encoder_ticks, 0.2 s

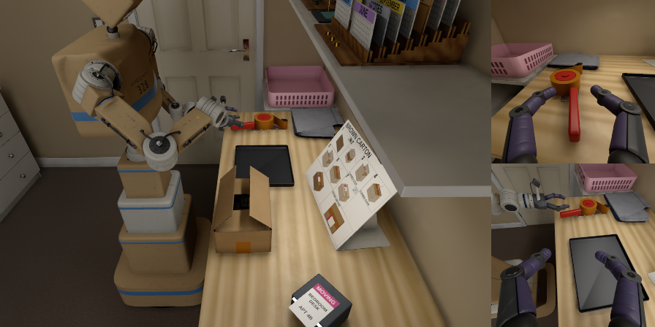R joints 56 36 -54 104 -61 -2 152, 409 -48 243, 14 78 -61, 98 -17 0, 71, tips 0 -44 146, 0 44 146. L joints -11 25 -43 100 53 -9 109, 424 308 108, 97 17 -18, 17 -98 0, 55, tips 0 36 146, 0 -35 146. Torso joints 590. Base. Camera 490 -1165 872, -1 80 -60, 100 0 -2
2684,2452,1438,3234,1353,2023,3779,71,0,-44,146,0,44,146,1926,2330,1562,3183,2649,1941,3287,55,0,36,146,0,-35,146,590,0,0,2048

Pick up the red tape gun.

2684,2452,1438,3234,1353,2023,3779,71,0,-43,146,0,43,146,1938,2315,1563,3132,2642,1972,3309,48,0,31,145,0,-29,145,590,0,0,2048
